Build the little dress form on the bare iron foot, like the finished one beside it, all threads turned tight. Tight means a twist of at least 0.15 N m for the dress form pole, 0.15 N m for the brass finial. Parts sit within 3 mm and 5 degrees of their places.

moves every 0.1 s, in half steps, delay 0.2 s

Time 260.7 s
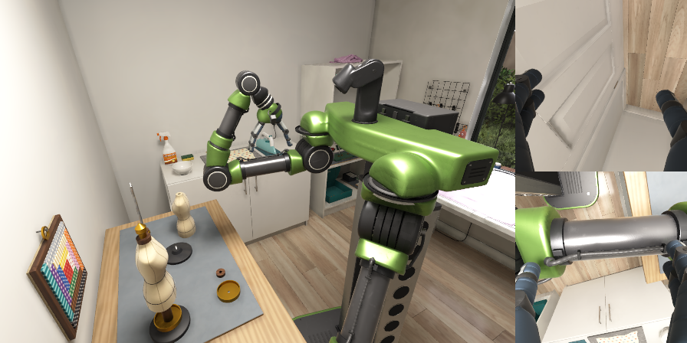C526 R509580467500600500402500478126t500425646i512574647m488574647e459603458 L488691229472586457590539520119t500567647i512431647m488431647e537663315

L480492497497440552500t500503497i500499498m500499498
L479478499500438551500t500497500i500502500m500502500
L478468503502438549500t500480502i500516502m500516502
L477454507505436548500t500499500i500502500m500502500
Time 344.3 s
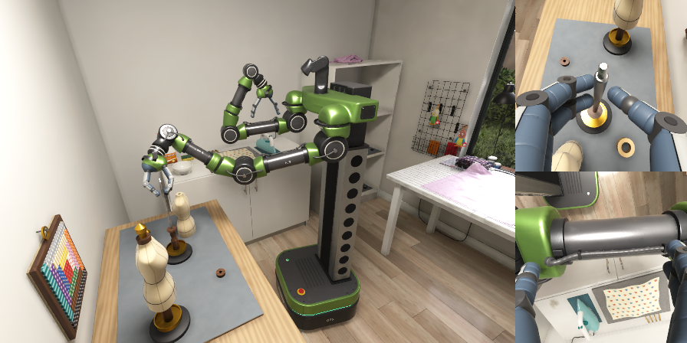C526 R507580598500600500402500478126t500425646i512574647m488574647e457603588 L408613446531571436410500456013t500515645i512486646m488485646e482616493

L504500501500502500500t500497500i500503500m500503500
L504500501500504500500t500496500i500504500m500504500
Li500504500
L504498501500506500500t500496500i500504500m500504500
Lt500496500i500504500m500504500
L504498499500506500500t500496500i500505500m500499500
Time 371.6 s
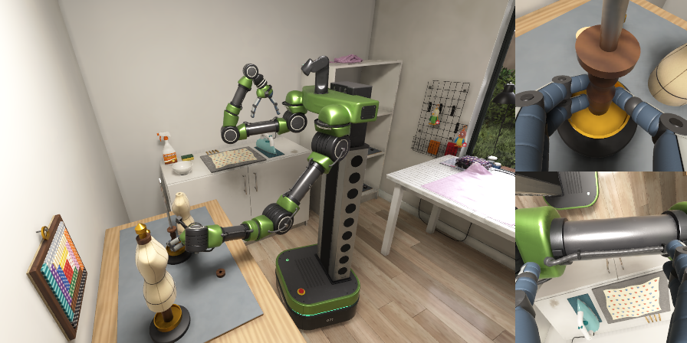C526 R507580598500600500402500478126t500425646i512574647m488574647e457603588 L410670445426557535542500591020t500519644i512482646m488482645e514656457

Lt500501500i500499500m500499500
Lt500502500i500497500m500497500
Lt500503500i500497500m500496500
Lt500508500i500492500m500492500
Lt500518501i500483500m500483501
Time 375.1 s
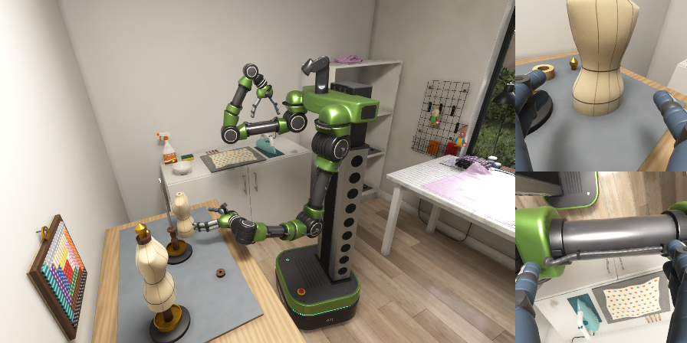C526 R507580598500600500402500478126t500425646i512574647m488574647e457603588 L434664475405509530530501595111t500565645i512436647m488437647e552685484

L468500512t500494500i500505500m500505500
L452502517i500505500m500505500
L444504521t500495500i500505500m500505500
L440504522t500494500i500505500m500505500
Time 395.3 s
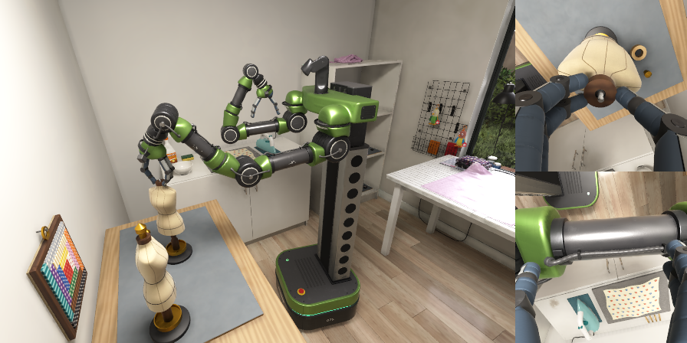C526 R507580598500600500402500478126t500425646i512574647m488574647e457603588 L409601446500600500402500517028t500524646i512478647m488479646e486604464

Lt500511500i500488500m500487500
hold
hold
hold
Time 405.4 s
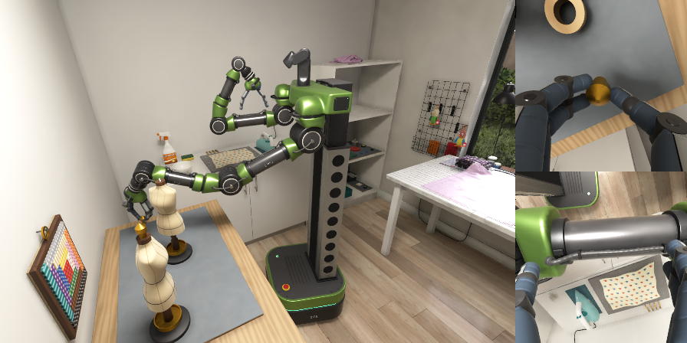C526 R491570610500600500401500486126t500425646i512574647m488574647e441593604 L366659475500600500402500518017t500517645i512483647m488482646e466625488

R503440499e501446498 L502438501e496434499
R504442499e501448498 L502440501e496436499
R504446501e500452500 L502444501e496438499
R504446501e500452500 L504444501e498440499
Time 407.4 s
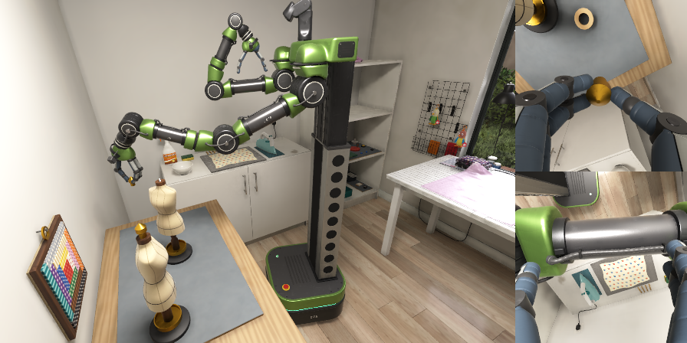C526 R491522610500600500401500486126t500425646i512574647m488574647e441545604 L366611475500600500402500518017t500517645i512483646m488483646e466578488

R504442501e500448500 L504440499e496436499
R504442501e500448500 L504440499e496436499
R504444501e500450500 L504442501e496436499
R504444501e500450500 L504442501e496436499
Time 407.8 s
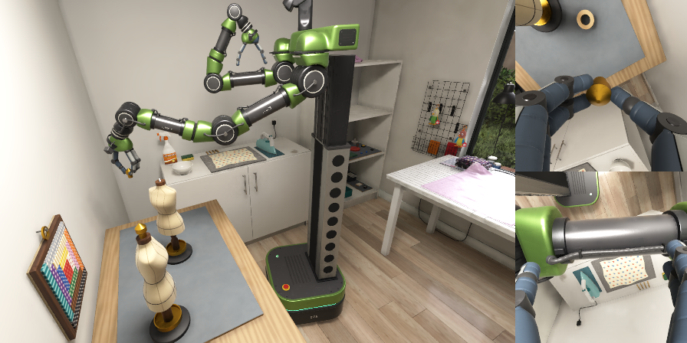C526 R491513610500600500401500486126t500425646i512574647m488574647e441535604 L366602475500600500402500518017t500517645i512483646m488483646e466568488

R504442501e501450498 L504440501e496434499
R504444501e501452498 L504442501e496434499
R504450499e501456498 L504448501e496436499
R504458499e503466499 L504456501e498442499
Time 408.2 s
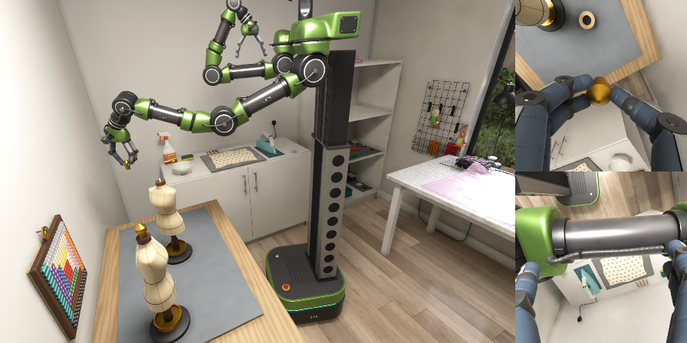C526 R491503610500600500401500486126t500425646i512574647m488574647e441526605 L366593475500600500402500518017t500517645i512483646m488483646e466559488

R503468499 L504466501e498456499
R502478501 L504476501e496468499
L504486501
hold
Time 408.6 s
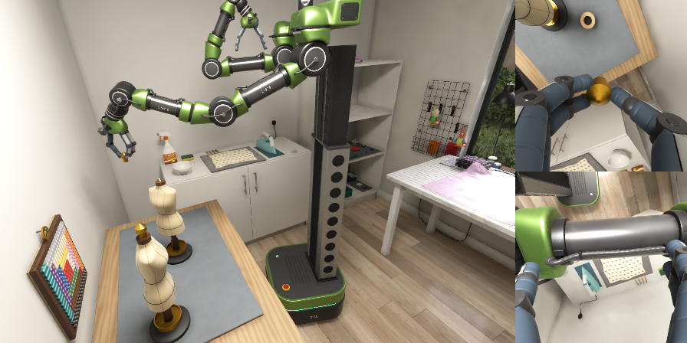C526 R491496610500600500401500486126t500425646i512574647m488574647e441518604 L366585475500600500402500518017t500517645i512483646m488483646e466550488

R504496501
hold
hold
L504496499
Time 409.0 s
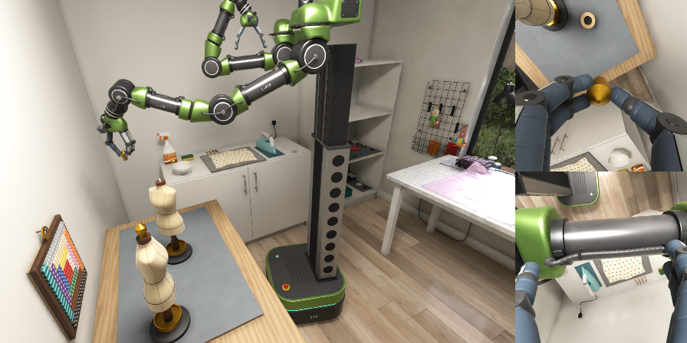C526 R491495610500600500401500486126t500425646i512574647m488574647e441517604 L366584475500600500402500518017t500517645i512483646m488483646e466549488

hold
B497499503
B485497513
B469493527
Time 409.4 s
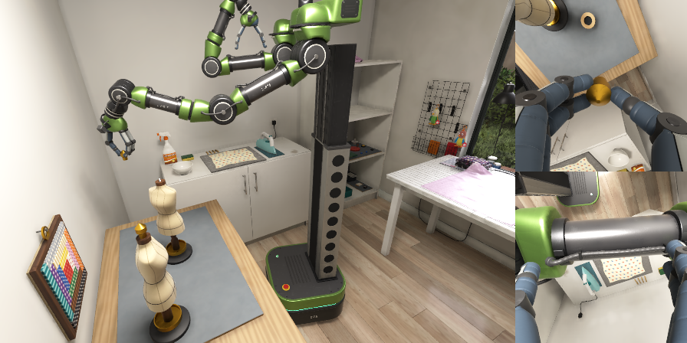C526 R491495610500600500401500486126t500425646i512574647m488574647e441517604 L366584475500600500402500517017t500517645i512483646m488483646e467549488

B456489538
B451487542
B454488539
B464491531
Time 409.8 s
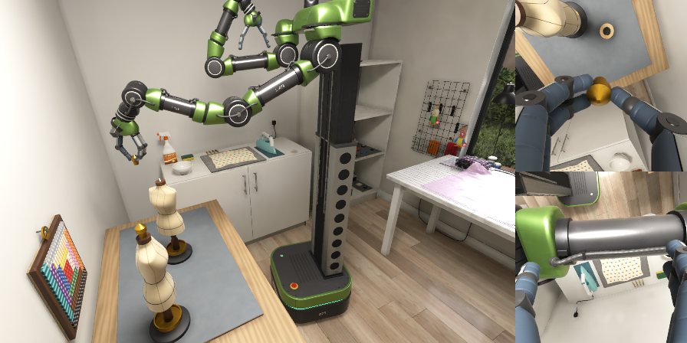C526 R499495609500600500403501478126t500425646i512574647m488574647e449516600 L386585463500600500400500509017t500517645i512483646m488483646e482550486

B480495518
hold
hold
hold
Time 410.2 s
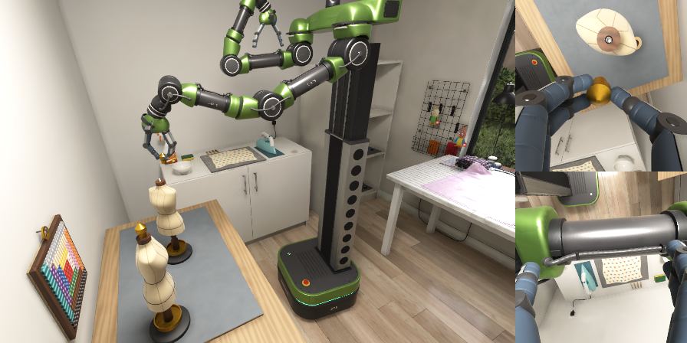C526 R514494611499600500405499470126t500425646i512574647m488574647e461518596 L411582457499600500400499501017t500517645i512483646m488483646e504548485

hold
hold
hold
hold
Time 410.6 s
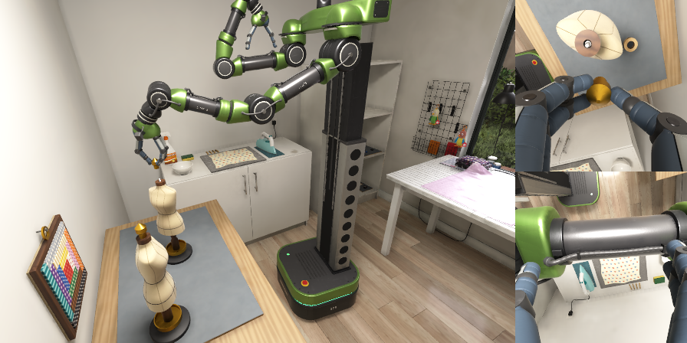C526 R507495609501600500405501470126t500425646i512574647m488574647e460517596 L405585455501600500400501502017t500517645i512483646m488483646e504550485

hold
hold
hold
hold
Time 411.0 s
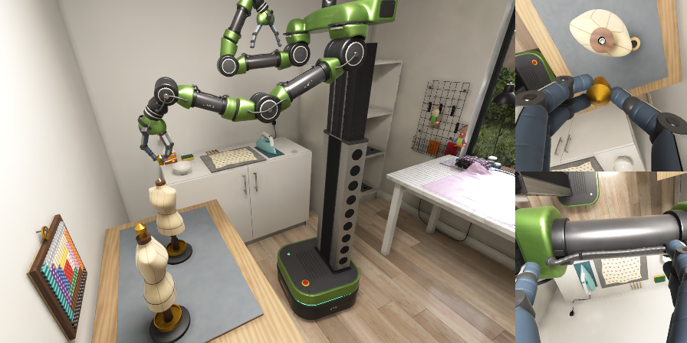C526 R511494610499600500405499470126t500425646i512574647m488574647e460517596 L408583456500600500400500502017t500517645i512483646m488483646e504549485

hold
R512498502 L510492501
R511498504 L511492491499494502500
L510494476500488500500
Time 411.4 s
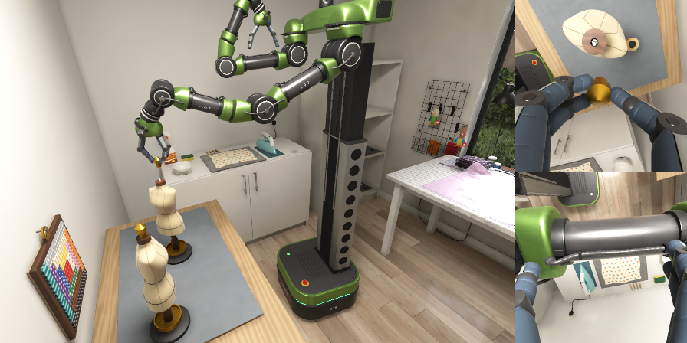C526 R509495609500600500405500470126t500425646i512574647m488574647e460517596 L406584456500600500400500502017t500517645i512483646m488483646e504549485

L508500458500480500500
L506504451500478500500
L507512462500482500500
L507518479
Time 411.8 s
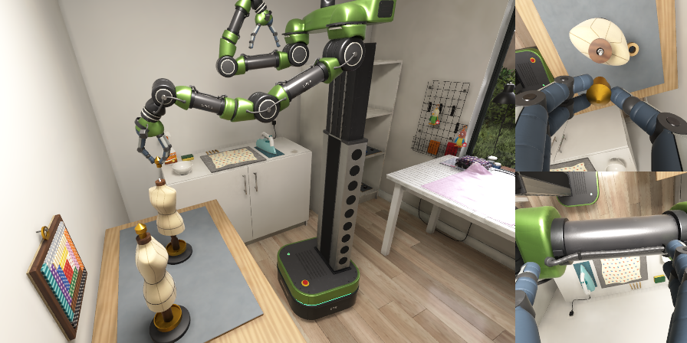C526 R509495610500600500405500470126t500425646i512574647m488574647e460517596 L408584451500600500400500493017t500517645i512483646m488483646e504548483

L506516494
L506508500
hold
hold
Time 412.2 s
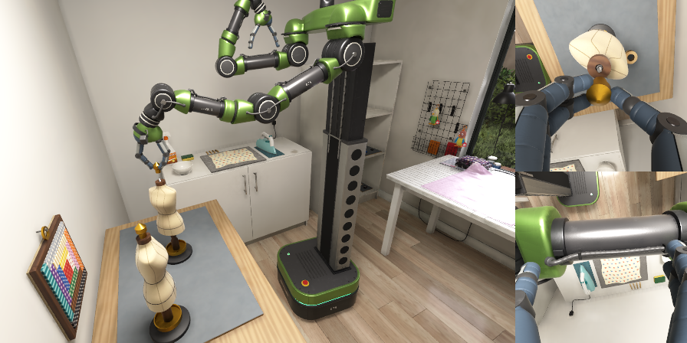C526 R509494609500600500405500470126t500425646i512574647m488574647e460517596 L408587448500600500401500488017t500517645i512483646m488483646e505548482

hold
hold
L503504497
L506510494
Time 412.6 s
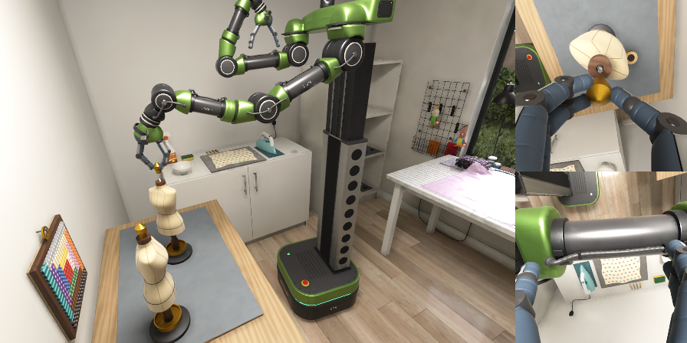C526 R509495610500600500405500470126t500425646i512574647m488574647e460517596 L408587448500600500401500488017t500517645i512483646m488483646e505548482

L508514490
L508514490
L504510493
L503508497
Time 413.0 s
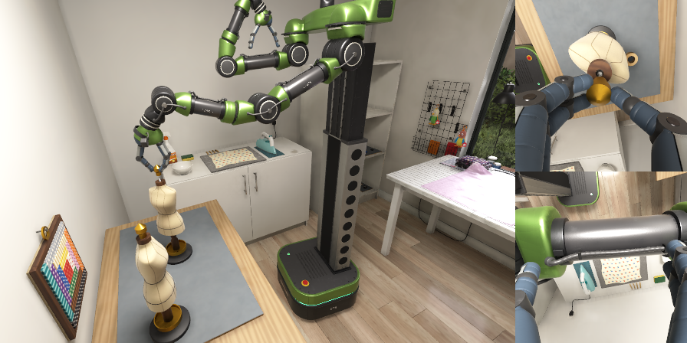C526 R509494610500600500405500470126t500425646i512574647m488574647e460517596 L408589446500600500401500488017t500517645i512483646m488483646e505549482

L504508501
L504510501
L504514501
L504514501
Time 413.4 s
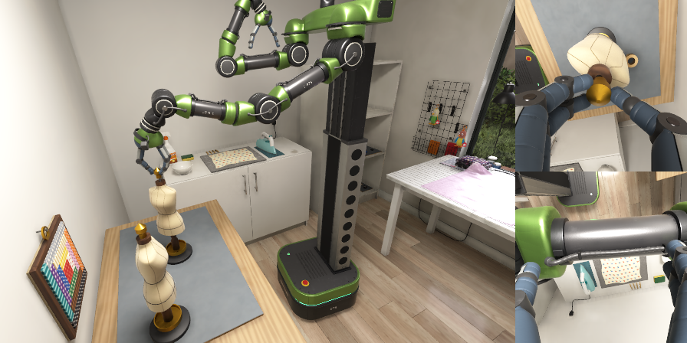C526 R509495610500600500405500470126t500425646i512574647m488574647e460517596 L408591445500600500401500488017t500517645i512483646m488483646e505549481

L504510501
hold
hold
hold
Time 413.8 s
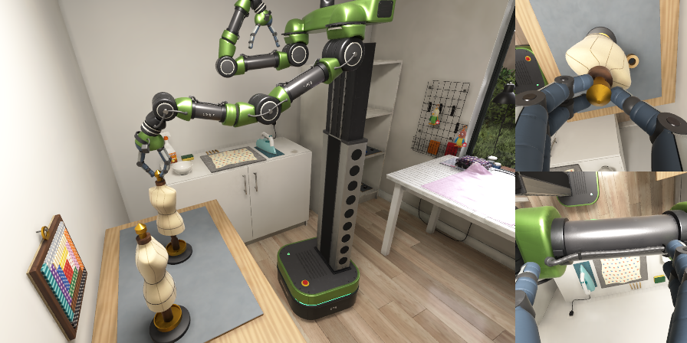C526 R509494610500600500405500470126t500425646i512574647m488574647e460517596 L408593445500600500401500488017t500517645i512484646m488483646e505549481

hold
L503500503495524496500t500488496i500511496m500510497
L502500505486552491500
L504502508475588487500t500487496
L503502510467612485500
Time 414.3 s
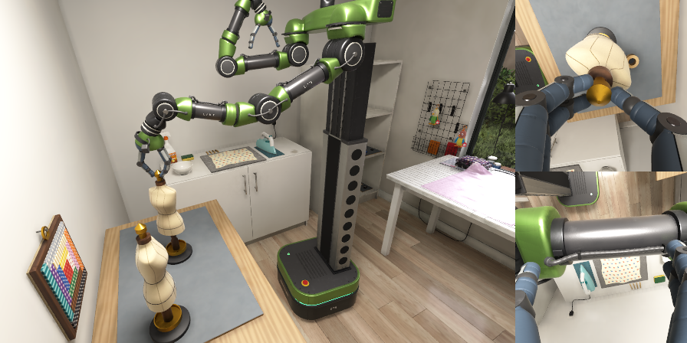C526 R509495610500600500405500470126t500425646i512574647m488574647e460517596 L408593445501600499400500491017t500517645i512484646m488483646e505549481

L506502508463628483500
L508502509465636486500
L510502508467638486500t500488496i500513495
L511502504470640488500
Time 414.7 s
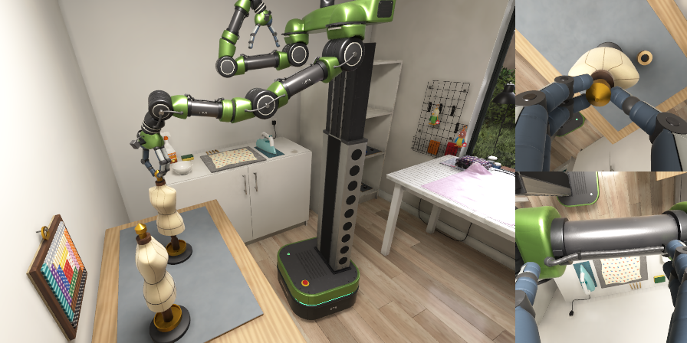C526 R509495610500600500405500470126t500425646i512574647m488574647e460517596 L408593446503598478416514553016t500516645i512483646m488483646e502543482

L512502502470640488500
L513502500472642488500
L511502498470642488500t500490497i500515493m500512495
L512502496470640488500
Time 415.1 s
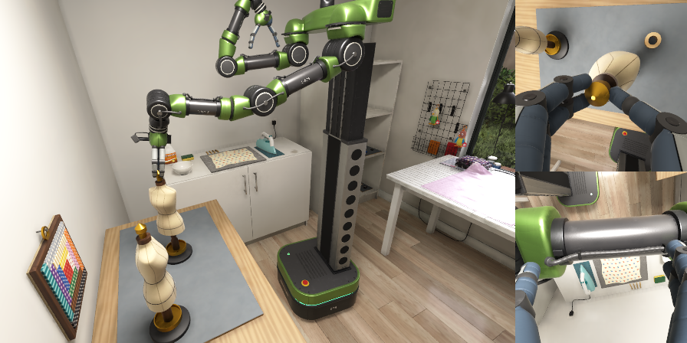C526 R509495610500600500405500470126t500425646i512574647m488574647e460517596 L409593447485593465479531593017t500516644i512482647m488482647e501541482

L510502495470640488500
L510504495470638488500
L509506492470636488500i500513495m500515494
L509506492470636488500
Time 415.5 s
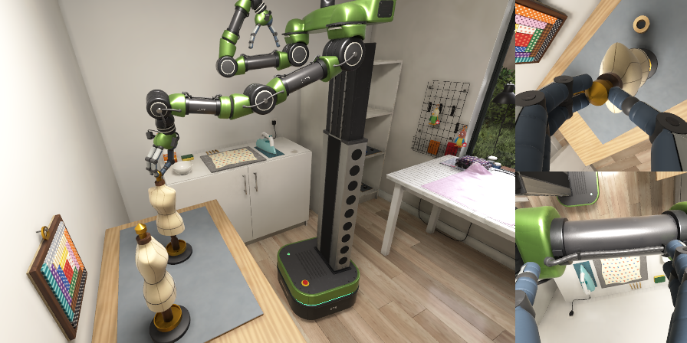C526 R509494610500600500405500470126t500425646i512574647m488574647e460517596 L409593447466589470544544578016t500515644i512483646m488481647e501540482

L507506492470636488500
L504506493470636488500
L503506492470638488500
L503506492468640487500
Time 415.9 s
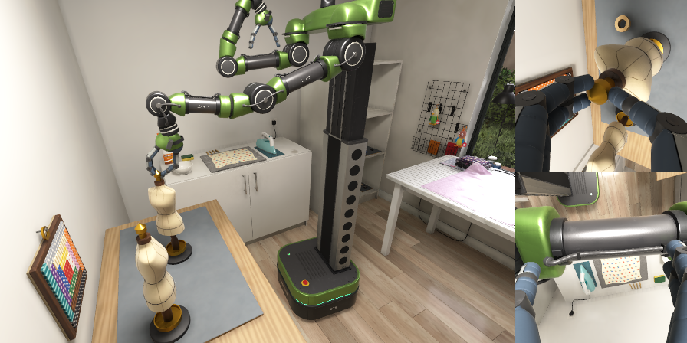C526 R509494610500600500405500470126t500425646i512574647m488574647e460517596 L410593446454588488586548516015t500516644i512484645m488483646e501539482

L500508494468640487500i500510497m500511496
L499508496468640489500
L497508497468640489500
L496508499468642489500t500487495i500508498
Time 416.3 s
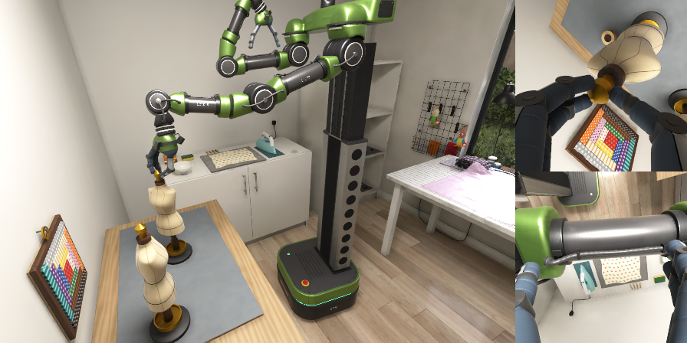C526 R509494610500600500405500470126t500425646i512574647m488574647e460517596 L410592445460591512566538435015t500517645i512486644m488484646e501539482

L494508500468642489500
L493508502470642490500
L495508502469640492500t500486494i500507499m500507498
L494508504471634492500
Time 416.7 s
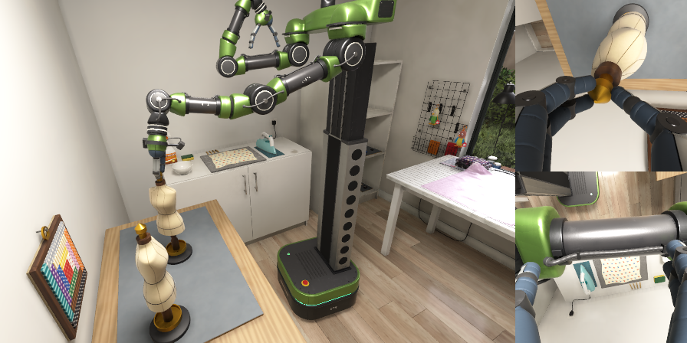C526 R509494610500600500405500470126t500425646i512574647m488574647e460517596 L409592445481596521498521402015t500518646i512486643m488486645e501540482

L496508505475618493500
L496508505479596495500
L499510504486560497500
L499510504492530499500
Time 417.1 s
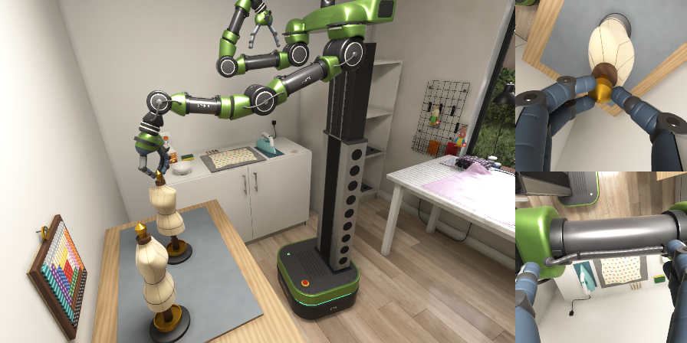C526 R509494610500600500405500470126t500425646i512574647m488574647e460517596 L409592445498599515438511422015t500518646i512487644m488486644e501541482

hold
hold
hold
L501512503499502502500t500489496i500505499m500505499
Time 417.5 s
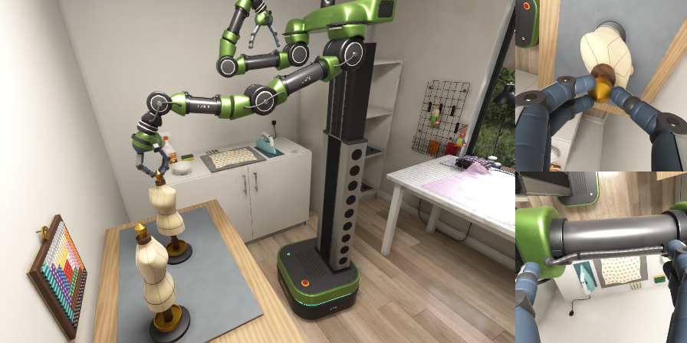C526 R509494610500600500405500470126t500425646i512574647m488574647e460517596 L409592445503600509420508441015t500518645i512486644m488486644e501541482

L501510503499498502500t500496499i500502500m500502500
L504506501503476503500t500501500i500499500m500499500
L504502501509446505500t500502500i500498500m500498500
L506502500518408508500t500503500i500497500m500497501
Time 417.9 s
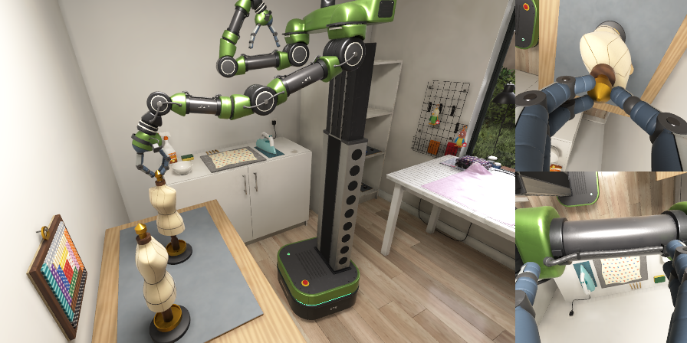C526 R509494610500600500405500470126t500425646i512574647m488574647e460517596 L409592445503600510420508441016t500518645i512486645m488485644e501541482

L508502501524380510500t500503500i500496500m500496501
L509502499526360511500t500503500m500496501
L511498499528352512500i500498500
L513496500528350512500m500499500
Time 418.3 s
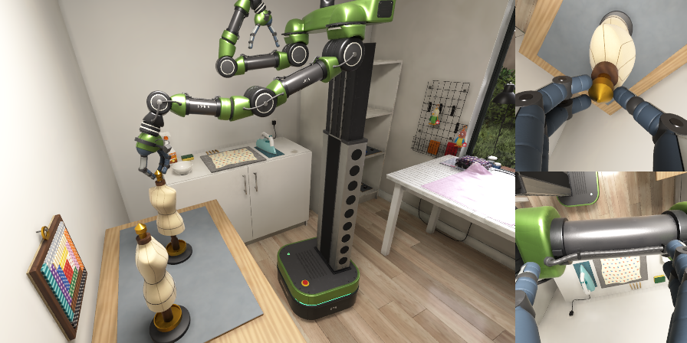C526 R509495610500600500405500470126t500425646i512574647m488574647e460517596 L409593445492598519459514410023t500522646i512482645m488482645e502542482

L512496502528350512500t500501500i500497501m500498501
L511498504528350512500t500501500m500498501
L509500505528350510500i500497502m500497502
L508500507530350510500t500501500m500497501
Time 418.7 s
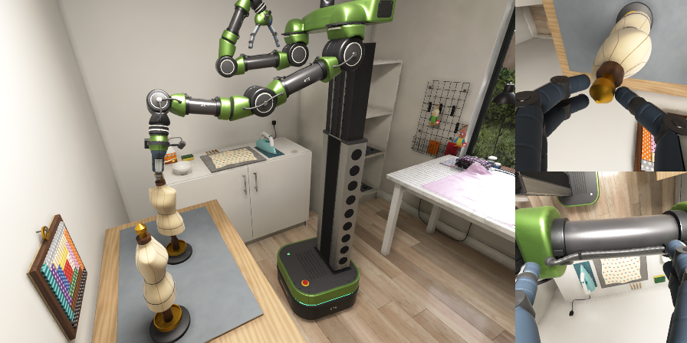C526 R509494610500600500405500470126t500425646i512574647m488574647e460517596 L409592445468593518538530413026t500524646i512480645m488480645e502542483

L508500507530350510500i500498501
L508498507530352510500
L506498506530354510500
L506496508530354510500
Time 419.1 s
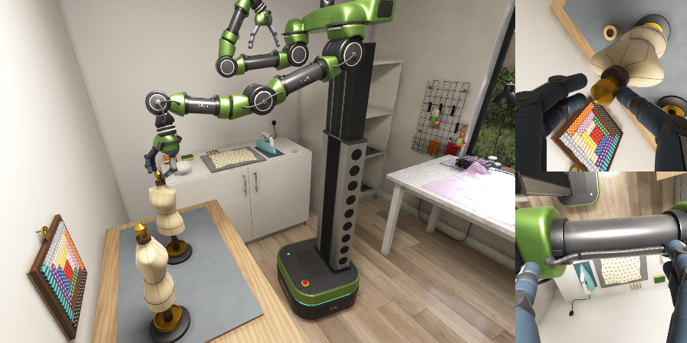C526 R509494610500600500405500470126t500425646i512574647m488574647e460517596 L409593446454588496588546487031t500525646i512477647m488477646e501540482

L504498508530354510500
L504498508530354510500
L502498505530352510500
L501498504530350510500
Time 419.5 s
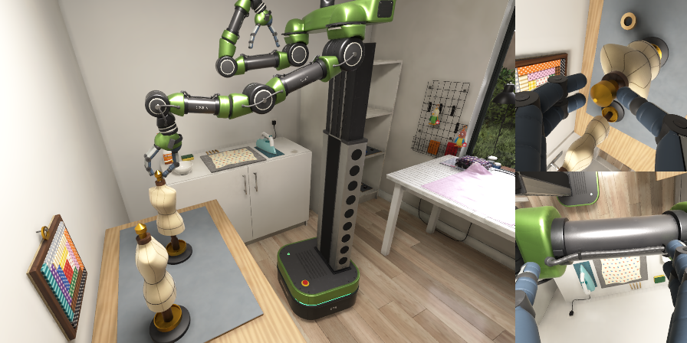C526 R509494610500600500405500470126t500425646i512574647m488574647e460517596 L409593446459588476569547555031t500525646i512477647m488477646e501540482

L501496504532350513500
L499496502532350513500
L499496502532350513500
L500496500532350513500
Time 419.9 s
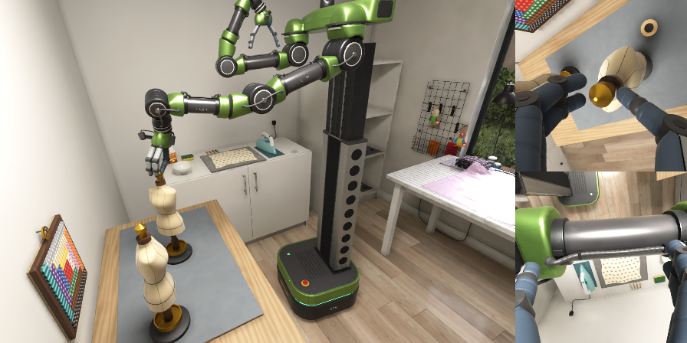C526 R509494610500600500405500470126t500425646i512574647m488574647e460517596 L409592446480591464498536593031t500525646i512477647m488477646e501539482

L500496500530354512500
L500498500527370514500
L500496500521394512500
L502498501514430507500
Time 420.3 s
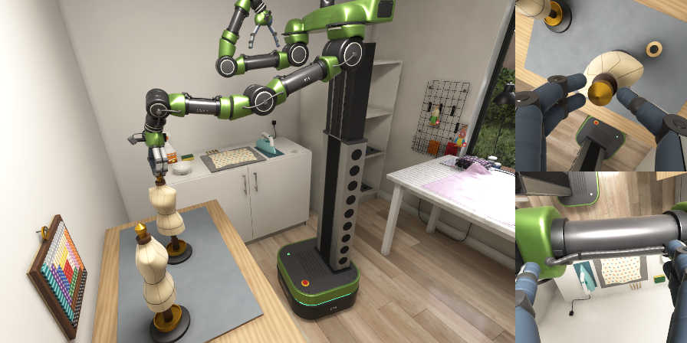C526 R509494610500600500405500470126t500425646i512574647m488574647e460517596 L408592446502596474425519563031t500525646i512477647m488477646e501541482

hold
hold
hold
hold
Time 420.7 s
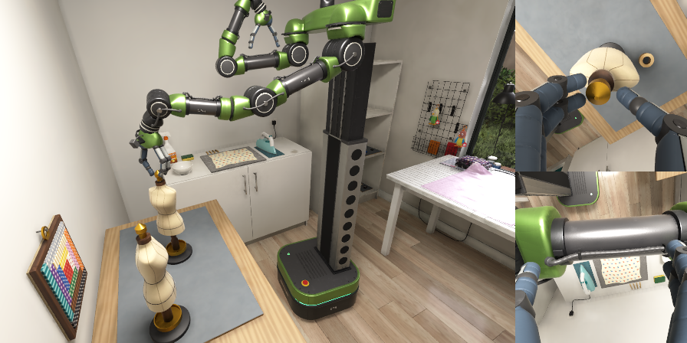C526 R509494610500600500405500470126t500425646i512574647m488574647e460517596 L408592446507598484405512531031t500525646i512477647m488477646e502542482

hold
hold
L506498502
L508498503
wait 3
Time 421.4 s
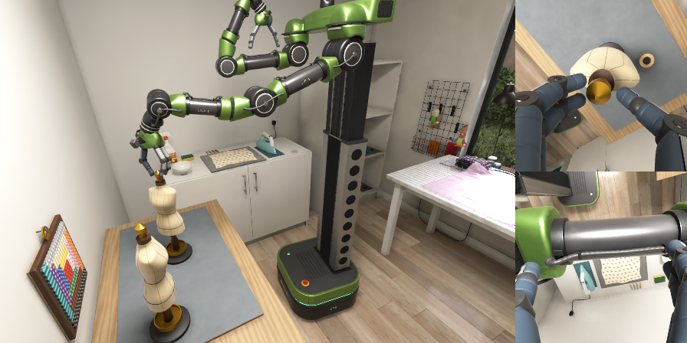C526 R509494610500600500405500470126t500425646i512574647m488574647e460517596 L408592446507598484406512531031t500525646i512477647m488477646e502543482

L506500502t500495500i500504500m500504500
L506502502498502499500i500505500
L506502502498504499500t500495500i500505500m500504500
L504500501498506499500t500495500i500505500m500504500
Lt500495500i500505500m500504500
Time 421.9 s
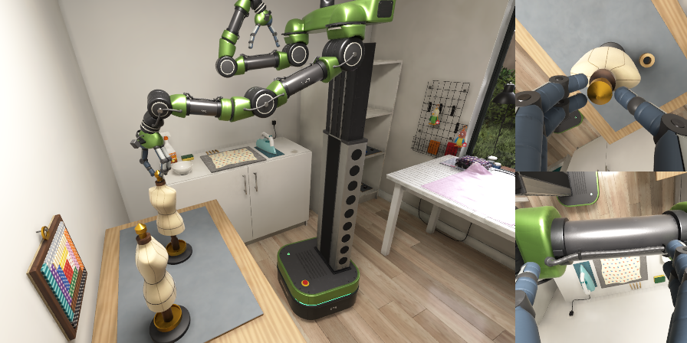C526 R509494610500600500405500470126t500425646i512574647m488574647e460517596 L409593446507598483406512531024t500521646i512480647m488480646e502543482

L504498501498510499500t500500499i500501500m500504500
L506500502494532498500t500501499m500501500
L507500504489560496500t500493498i500505498m500503499
L509502505481596494500t500487496i500510497m500507498
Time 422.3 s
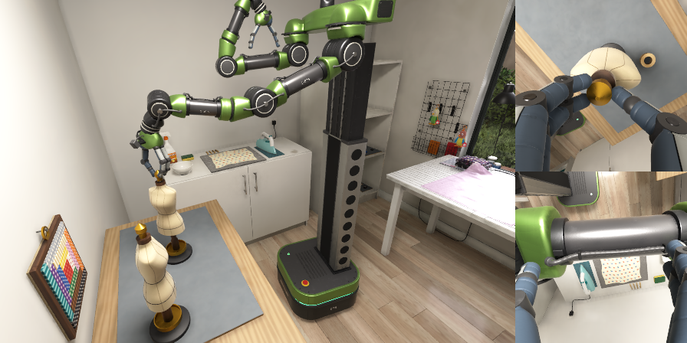C526 R509494610500600500405500470126t500425646i512574647m488574647e460517596 L408593446507598482407513534020t500519646i512482647m488482647e502543482

L511502506475624492500
L511502506472640488500t500488496i500510497m500507497
L513502505470646488500t500487496i500511496m500509497
L514502503470648488500t500486495i500513495m500510496
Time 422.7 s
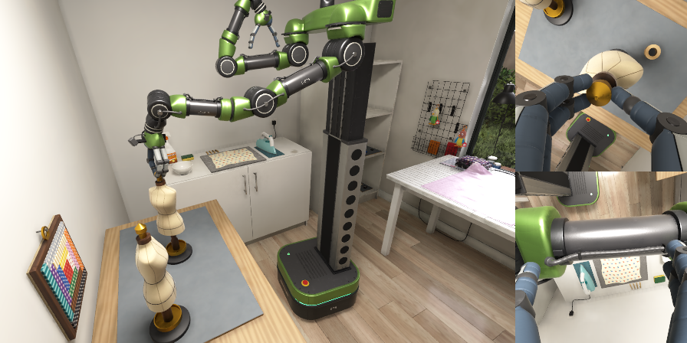C526 R509495610500600500405500470126t500425646i512574647m488574647e460517596 L409593446497595470439522576017t500517645i512482647m488483647e502543482

L513502498470650488500i500514494m500512495
L512502496470650488500i500515494
L512500496471648486500t500488496i500516494
L510500495468646487500
